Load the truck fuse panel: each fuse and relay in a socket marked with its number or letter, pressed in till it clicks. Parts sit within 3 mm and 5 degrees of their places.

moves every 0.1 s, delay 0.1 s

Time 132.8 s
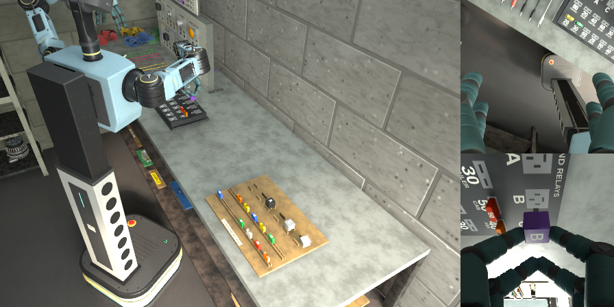C540 R461722626523589461586500550019t518482629i519518630m481505626r481495626e473657576 L370647653500600500586500450112t519566631i519434631m481434631r481566631e304617623

R501499498
hold
hold
R501506498501501499500
R501513498502501499500
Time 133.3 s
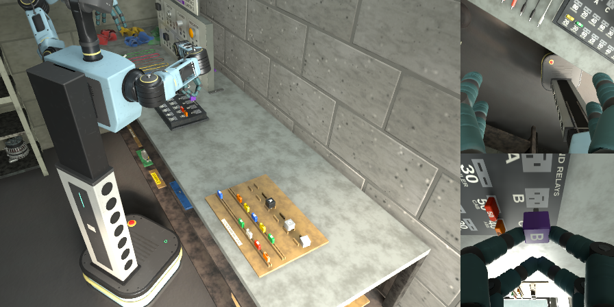C540 R462722626523589461587500550019t518482629i519518630m481505626r481495626e473657576 L370647653500600500586500450112t519566631i519434631m481434631r481566631e304617623

R501518498503501499500
R500517498
R500513498
R500509498
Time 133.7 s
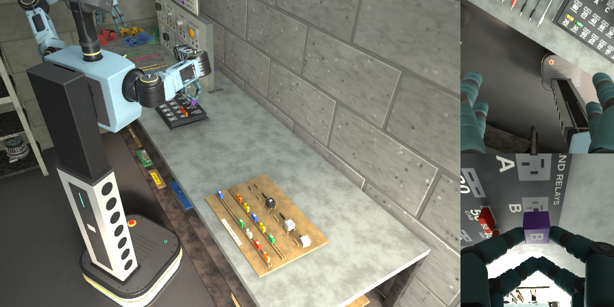C540 R462728626523590463587498549019t518482629i519518630m481505626r481495626e474660576 L370647653500600500586500450112t519566631i519434631m481434631r481566631e304617623

R500507498
R500507498
R500508498
R500509498
